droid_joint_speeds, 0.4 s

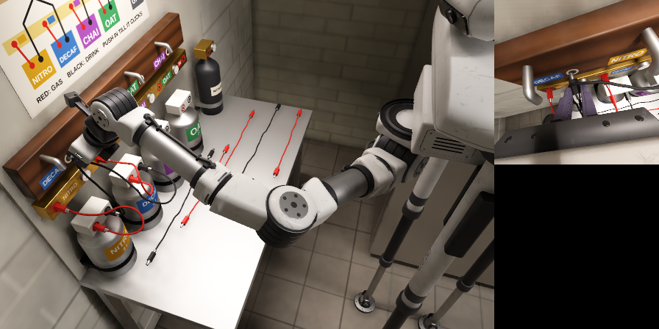R joints -62 99 71 74 -85 -72 -11, 914 243 403, 64 -1 -77, -5 -100 -2, 17. Torso joints 647. Base. Camera 357 671 987, 25 -64 -73, -95 -32 -4

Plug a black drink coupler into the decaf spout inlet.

[0.09, 0.00, 0.01, -0.13, 0.01, 0.01, 0.05, 1.00, 0.000, 0.000, 0.000, 0.000]
